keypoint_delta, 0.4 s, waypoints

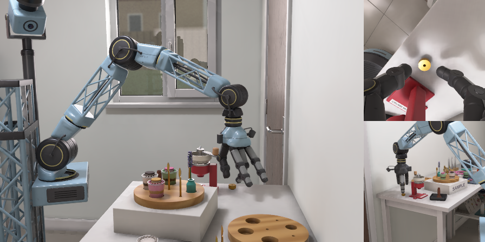R 174 365 1249, 0 100 1, 52 1 -85, 42, tips 0 -34 176, 30 125 157, 0 32 178, -30 118 163. Camera 417, 0 14 99, 100 1 0

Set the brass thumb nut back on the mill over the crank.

R500521499505501491495501507t500506500i500500500m500494500r500507495
